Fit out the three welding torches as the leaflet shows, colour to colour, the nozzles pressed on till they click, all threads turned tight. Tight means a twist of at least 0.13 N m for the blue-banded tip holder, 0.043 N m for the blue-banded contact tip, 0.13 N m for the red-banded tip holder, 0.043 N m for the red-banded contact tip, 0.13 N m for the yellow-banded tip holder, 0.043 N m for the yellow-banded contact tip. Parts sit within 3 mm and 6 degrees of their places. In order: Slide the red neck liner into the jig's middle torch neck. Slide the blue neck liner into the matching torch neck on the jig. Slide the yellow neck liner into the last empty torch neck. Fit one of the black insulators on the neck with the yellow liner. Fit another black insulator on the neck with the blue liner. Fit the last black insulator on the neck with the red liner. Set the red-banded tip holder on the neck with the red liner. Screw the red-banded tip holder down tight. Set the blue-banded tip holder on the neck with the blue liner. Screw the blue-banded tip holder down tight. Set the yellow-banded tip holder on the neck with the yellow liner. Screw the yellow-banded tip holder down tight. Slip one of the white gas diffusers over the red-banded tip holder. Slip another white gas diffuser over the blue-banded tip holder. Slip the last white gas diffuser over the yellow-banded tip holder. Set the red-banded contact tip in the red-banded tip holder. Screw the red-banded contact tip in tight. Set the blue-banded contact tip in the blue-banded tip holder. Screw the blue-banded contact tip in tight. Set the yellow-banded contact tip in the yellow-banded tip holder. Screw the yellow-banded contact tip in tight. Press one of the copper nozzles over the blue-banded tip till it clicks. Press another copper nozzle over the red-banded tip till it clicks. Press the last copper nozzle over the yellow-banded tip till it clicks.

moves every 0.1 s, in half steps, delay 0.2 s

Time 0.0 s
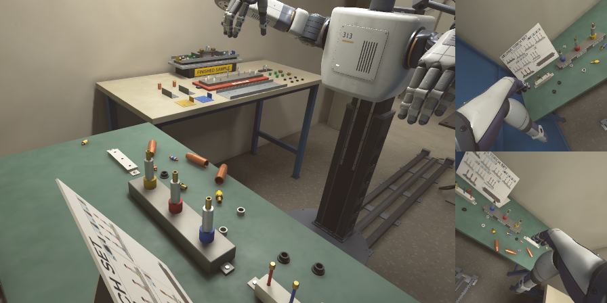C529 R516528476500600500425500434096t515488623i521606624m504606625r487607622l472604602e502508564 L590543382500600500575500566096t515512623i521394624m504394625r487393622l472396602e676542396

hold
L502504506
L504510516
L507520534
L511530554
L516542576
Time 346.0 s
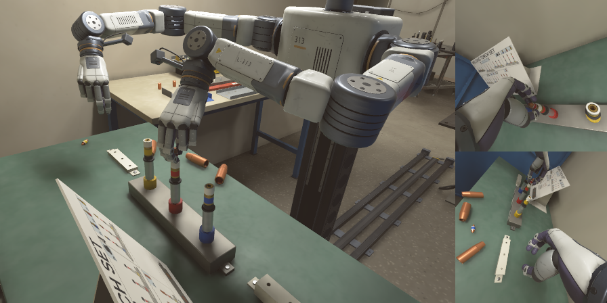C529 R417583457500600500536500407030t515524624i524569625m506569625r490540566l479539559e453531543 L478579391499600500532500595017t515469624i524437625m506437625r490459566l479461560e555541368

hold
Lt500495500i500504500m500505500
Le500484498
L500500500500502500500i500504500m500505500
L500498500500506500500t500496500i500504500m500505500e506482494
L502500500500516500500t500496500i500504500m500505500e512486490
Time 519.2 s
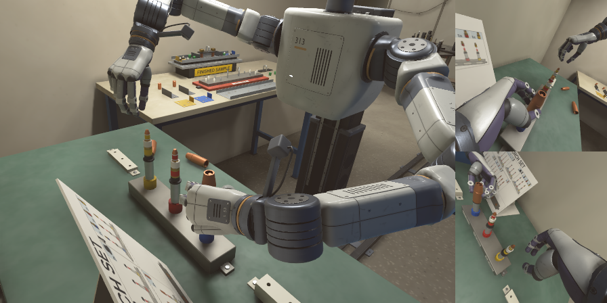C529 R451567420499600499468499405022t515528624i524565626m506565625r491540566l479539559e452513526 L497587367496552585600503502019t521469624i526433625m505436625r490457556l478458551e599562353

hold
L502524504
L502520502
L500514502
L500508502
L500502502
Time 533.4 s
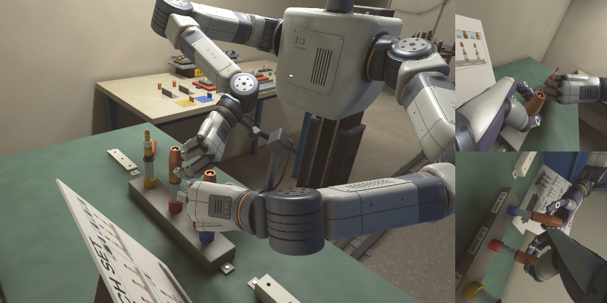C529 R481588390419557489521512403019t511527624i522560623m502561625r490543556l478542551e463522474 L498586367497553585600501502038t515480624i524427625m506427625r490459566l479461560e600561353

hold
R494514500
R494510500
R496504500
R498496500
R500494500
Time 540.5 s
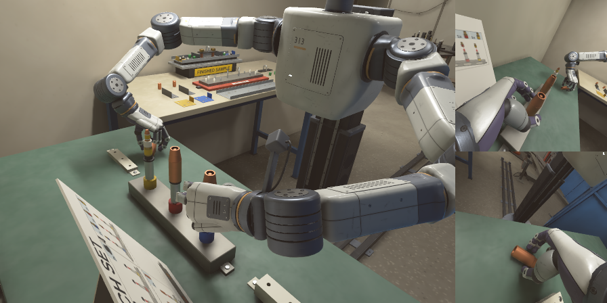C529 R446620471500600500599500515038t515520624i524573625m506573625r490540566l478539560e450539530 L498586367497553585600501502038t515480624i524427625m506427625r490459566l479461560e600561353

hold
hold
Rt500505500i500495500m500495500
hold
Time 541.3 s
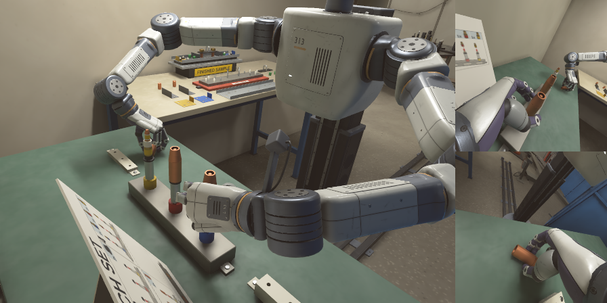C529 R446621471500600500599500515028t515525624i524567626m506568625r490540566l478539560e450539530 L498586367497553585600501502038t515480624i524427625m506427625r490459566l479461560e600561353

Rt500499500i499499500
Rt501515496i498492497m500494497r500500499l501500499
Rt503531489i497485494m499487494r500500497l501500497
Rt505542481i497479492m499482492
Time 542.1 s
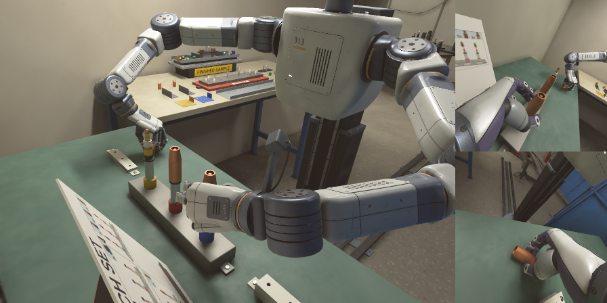C529 R446621471500600500599500515020t515528624i523563625m506564625r490540563l479539557e450539530 L498586367497553585600501502038t515480624i524427625m506427625r490459566l479461560e600561353

Rr500500497l501501498
R500498500
R500494500498500500500r500501497l500501498
R502486496496502500500
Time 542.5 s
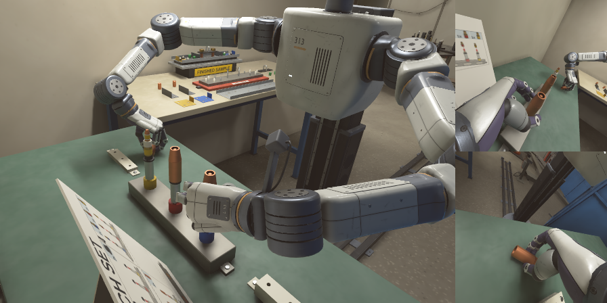C529 R446621471500600500599500515020t515528624i523563625m508564625r490540559l479540554e450539530 L498586367497553585600501502038t515480624i524427625m506427625r490459566l479461560e600561353

R504472488490504498500
R506458478480506498500m497481491r499501499l500501498
R507446464468510497500
R513438452456512497500
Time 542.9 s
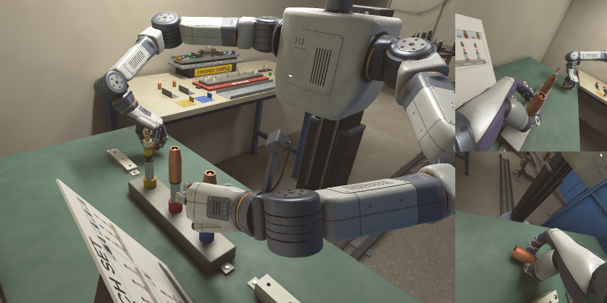C529 R447617469501600495599499513020t515528624i523563625m508564625r490541557l479541552e450538531 L498586367497553585600501502038t515480624i524427625m506427625r490459566l479461560e600561353

R515434442448514497500m500482491r500502499
R517434440446516497500
R517434436444516497500e513496544
R517436436442516499500
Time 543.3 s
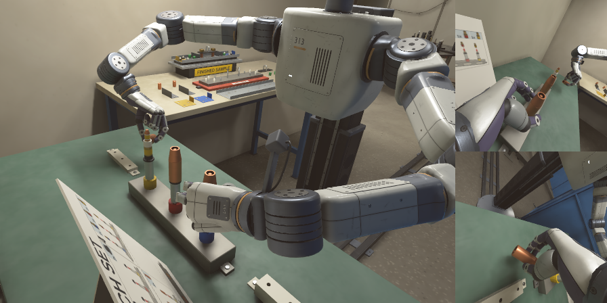C529 R449604457501594465600501504020t515528624i522563626m505563625r490543556l478542551e452537540 L498586367497553585600501502038t515480624i524427625m506427625r490459566l479461560e600561353

R517438434442516503500
R519438434442518503500
R521438434442518505500
R521440434442516507500e512538522
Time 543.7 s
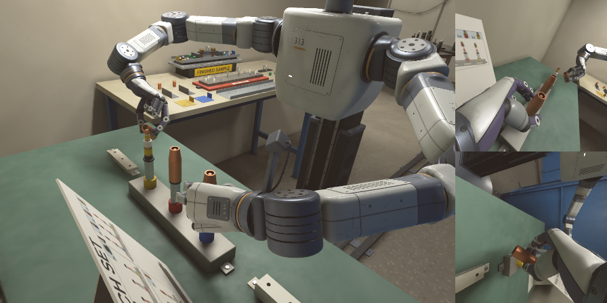C529 R453591443494573432600501493020t515528624i522563626m506563625r490543556l478542551e455538549 L498586367497553585600501502038t515480624i524427625m506427625r490459566l479461560e600561353

R521440432442516509500e510552510
R519442432444516511500e510566500
R519444430444516513500e510576488
R519450434448516513500e514590478
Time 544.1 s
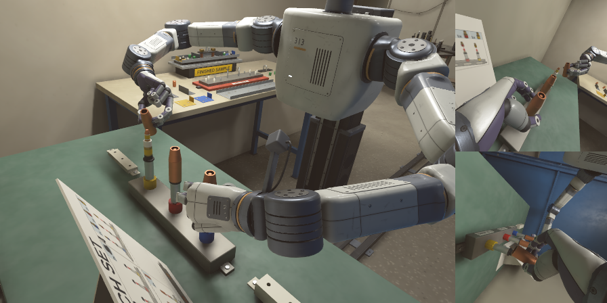C529 R456577428482541410598500481020t515528624i522563626m506563625r490543556l478542551e457544553 L498586367497553585600501502038t515480624i524427625m506427625r490459566l479461560e600561353

R517462444456514511500e515588474
R511474458466510509500e517578474
R507488474478506506500e516560480
R504498486488504504500
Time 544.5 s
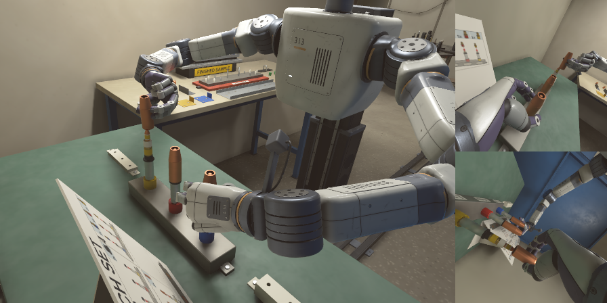C529 R459566415471508405596500471020t515528624i523563625m506563625r490543556l478542551e460560549 L498586367497553585600501502038t515480624i524427625m506427625r490459566l479461560e600561353

Rt503539482m499482492
hold
hold
hold
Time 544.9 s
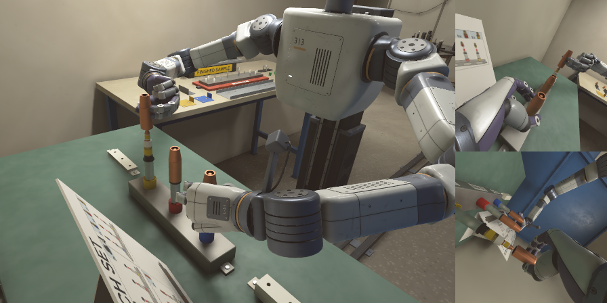C529 R459565413468500405595500468020t515528624i522563626m505563625r490543556l478542551e462568546 L498586367497553585600501502038t515480624i524427625m506427625r490459566l479461560e600561353

R500500500
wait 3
R500502500502500500500
R500504500502500502500e502506500
R500508500502500502500e504510498
R502514500e508516498
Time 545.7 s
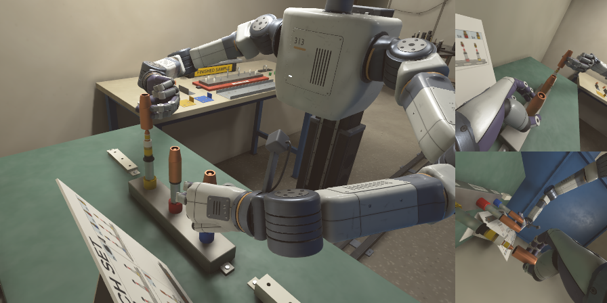C529 R459566413468501405595500468020t514528624i522563626m504563625r490543556l478542551e462568546 L498586367497553585600501502038t515480624i524427625m506427625r490459566l479461560e600561353

R500516500e510520498
R502526500e514530498
R502534500e518536496
R500538500e524542496
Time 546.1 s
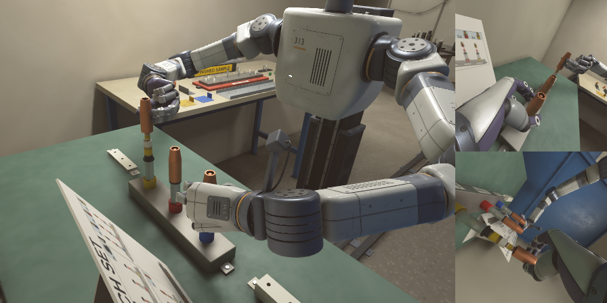C529 R459568413468501405595502468020t514528624i522563626m504563625r490543556l478542551e463571546 L498586367497553585600501502038t515480624i524427625m506427625r490459566l479461560e600561353

R498538500e526544493
R500542502e528544493
R500540500e530544493
R500538500e530542491
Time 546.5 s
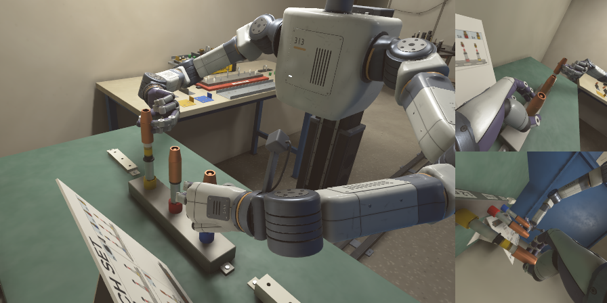C529 R459576413469501405595501469020t514528624i522563626m504563625r490543556l478542551e468579545 L498586367497553585600501502038t515480624i524427625m506427625r490459566l479461560e600561353

R500536500e530540491
R500530500e526532491
R500524500e520524494
R502520500t503539482e516520494
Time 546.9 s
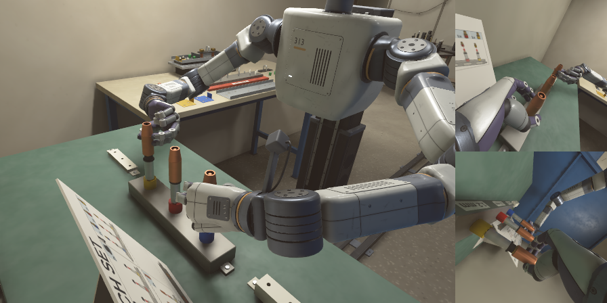C529 R459583413469501405595502469020t514528624i522563626m504563625r490543556l478542551e474588543 L498586367497553585600501502038t515480624i524427625m506427625r490459566l479461560e600561353

R500522500502500500500e516520494
R500526500e518520494
R500532500e518518496
R500532500e514514498
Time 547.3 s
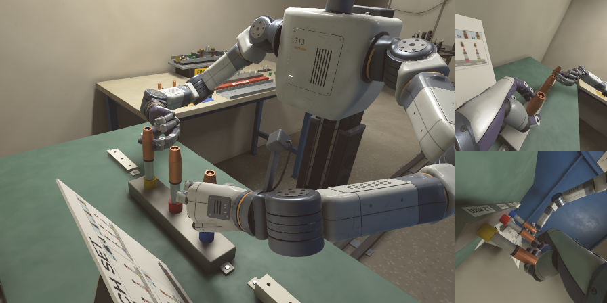C529 R460586413468500405595501468020t511528624i522563625m504564625r490543556l478542551e477593542 L498586367497553585600501502038t515480624i524427625m506427625r490459566l479461560e600561353

R500530500
Rt512539482m501481490
hold
hold
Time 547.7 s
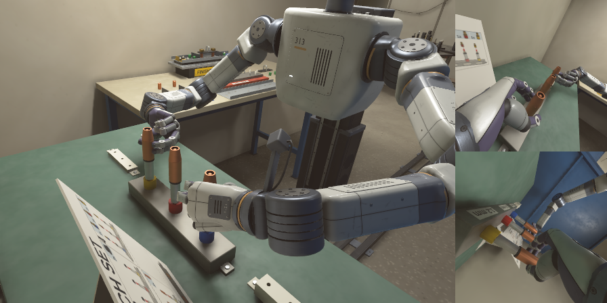C529 R459588413468500405595501468020t506528623i522563626m504564625r490543556l478542551e480595540 L498586367497553585600501502038t515480624i524427625m506427625r490459566l479461560e600561353

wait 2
R500518500
R500512500
R500504500
R500498500
R500494500
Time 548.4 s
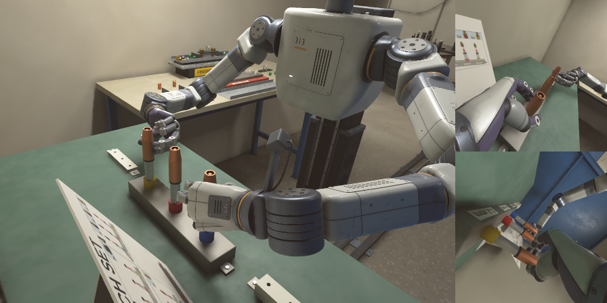C529 R459588413468500405595501468020t506528623i522563626m503564625r490543556l478542551e480595540 L498586367497553585600501502038t515480624i524427625m506427625r490459566l479461560e600561353

R502492500
R502492500
hold
hold
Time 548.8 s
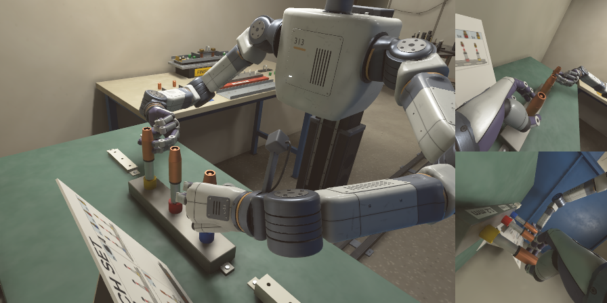C529 R459588413468502405595501468020t509528624i523563626m504563625r490543556l478542551e479594541 L498586367497553585600501502038t515480624i524427625m506427625r490459566l479461560e600561353

hold
Rt508539482m501482491
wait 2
R502498500500500500500
hold
Rt506539482
hold
Rt503525491i499487495m501489495 L502496500t500506500i500494500m500494500
R502498500t501504499i500498499m500498499 L500488500
Rt501498500i500502500m500502500 L500478500500500502500
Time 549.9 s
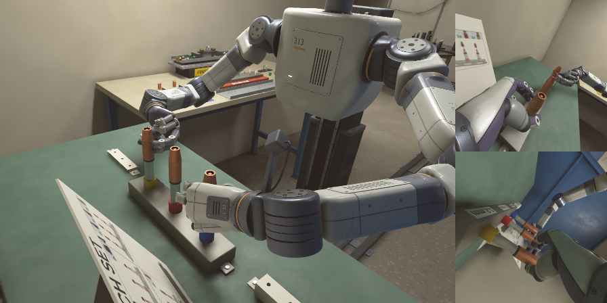C529 R459587413468502405595502468020t509528624i523563626m505563625r490543556l478542551e478594541 L498586367497553585600501502038t515480624i524427625m506427625r490459566l479461560e600561353

Rt500496500i499504500m499504500 L500468500
Rt501493500i499508500m499508500r500499501l500499501 L502460498
Rt503485500i500515500m500516500r500499502 L504454498498500500500
R500500500t504489500i501512500m501512500r500498506l500499504 L506454494490500500500
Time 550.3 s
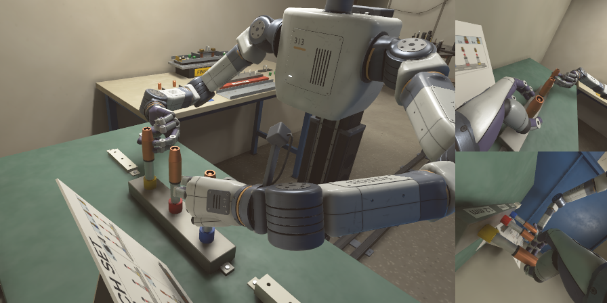C529 R459587413468502405595502468026t510525624i523566626m505566625r490543556l478542551e478594541 L497582367497553585600502502049t515485624i524421625m506421625r490459566l479461560e600559353

R500494500t504494500r500499504l500499504 L514462488480504498500
R500482500t502500500m501501500r500499507l501499506 L522478480466506499500
R500472500r500499505 L530492475454508499500
R500460500l501499504 L535500469444508501500e532456489
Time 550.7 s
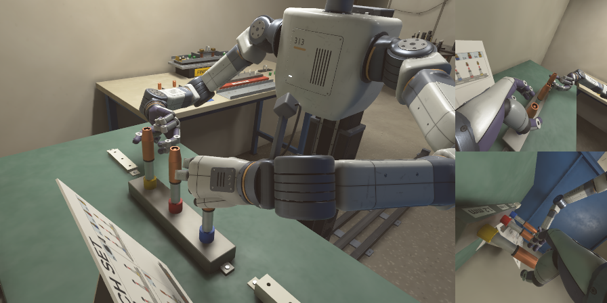C529 R460586413468502405595502468052t514513624i524579626m505580625r490541560l478540554e478594541 L499574365498559581600502502050t515485624i524421625m506421625r490459566l479461560e601554351

R500452500l500500502 L539504467440510501500e538456491
R500448500504504500500r500500501 L539510467438510503500
R502448500510508496500i500499500 L537516471438510503500
R500452500518514494500e446420519 L532520477442510505500
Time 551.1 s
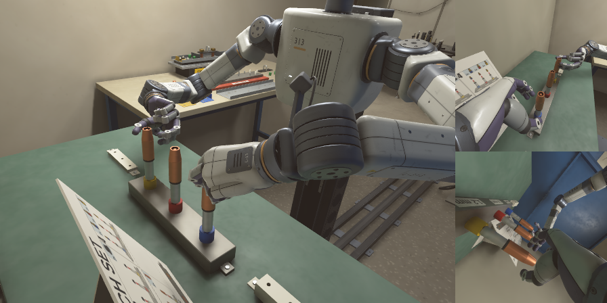C529 R460579413468502405595502468051t514514624i524580626m506579625r490540565l479539559e475590541 L506574358502584554600501495050t515485624i524421625m506421625r490459566l479461560e607546349

R498462502524520490500e438394521 L522520486452508505500
R498472504526524487500 L514520492462508505500
R496482508530526483500e464428505 L508520498472506503500
R490488512532530479500e480464492 L504518500480504502500
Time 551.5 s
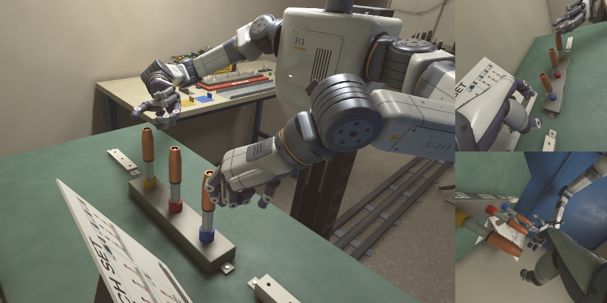C529 R459570413460514409592502460050t514514624i524579626m506579625r490540566l478539559e465575545 L512578352501598517599501488050t515485624i524421625m506421625r490459566l479461560e616542349

R482496514534534475500 L500512500486502502500
R476500518535536471500 L500506500
R474504521535538469500
R474506521533540465500
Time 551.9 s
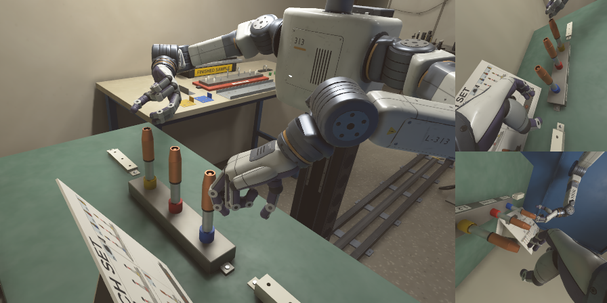C529 R457568416446538425582501442050t514514624i524579626m506579625r490540566l478539559e459565544 L513582351499600501599501485050t515485624i524421625m506421625r490459566l479461560e618542349

R474508519531538463500
R472508519529538463500
R470508521527538461500
R470508521525538459500
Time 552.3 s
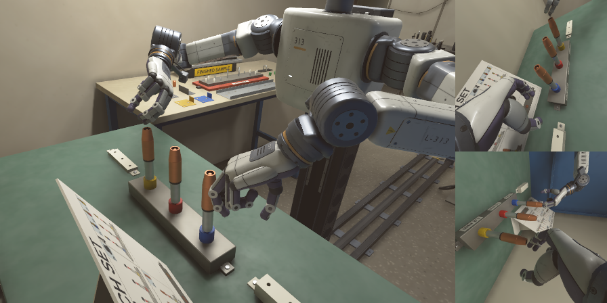C529 R451570421442566452564500423050t515514624i524579626m506579625r490540566l478539559e457563538 L513582351499600500599501485050t515485624i524421625m506421625r490459566l479461560e618542349

R470510521521536458500
R472514519519536456500
R476518514515536456500
R482524508513538456500
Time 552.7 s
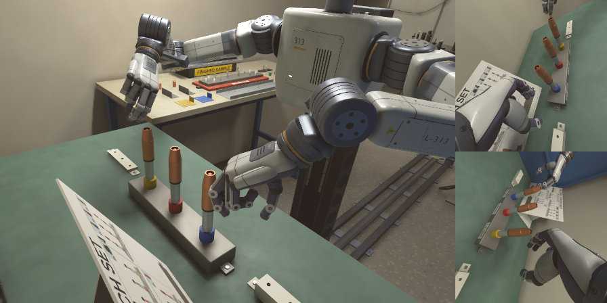C529 R446573426455587480541500409050t514514624i524579626m506579625r490540566l478539559e455560532 L513582351499600500599501485050t515485624i524421625m506421625r490459566l479461560e618542349

R486528504511536458500
R490530500507532462500
R494526500503526468500
R496520500502518478500
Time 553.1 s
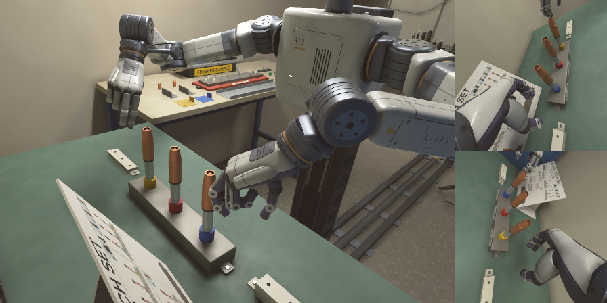C529 R443578429482598497517500401050t514514624i524579626m506579625r490540566l478539559e454561528 L513582351499600500599501485050t515485624i524421625m506421625r490459566l479461560e618542349

R498510500500510488500
hold
R500502500 L500500500
R500500500500500500500
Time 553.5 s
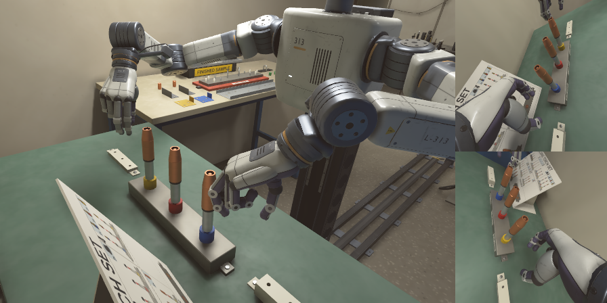C529 R443582429499600500503500400050t514514624i524579626m506579625r490540566l478539559e455563528 L513582351499600500599501485050t515485624i524421625m506421625r490459566l479461560e618542349

hold
R500500500
hold
hold
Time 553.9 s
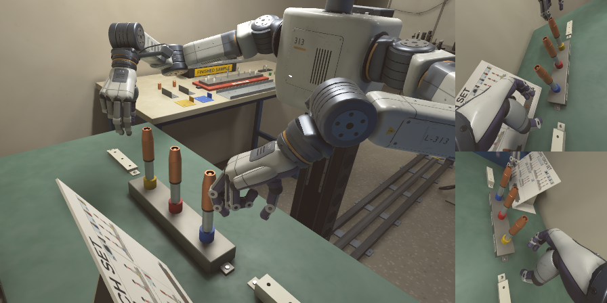C529 R443583429500600500502500400050t514514624i524579626m506579625r490540566l478539559e455563528 L513582351499600500599501485050t515485624i524421625m506421625r490459566l479461560e618542349

hold
hold
hold
hold
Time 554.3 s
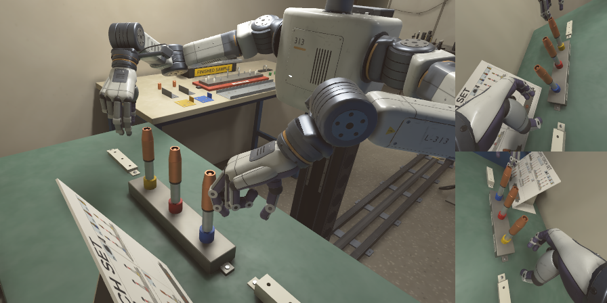C529 R443583429500600500502500400050t514514624i524579626m506579625r490540566l478539559e455563528 L513582351499600500599501485050t515485624i524421625m506421625r490459566l479461560e618542349

done
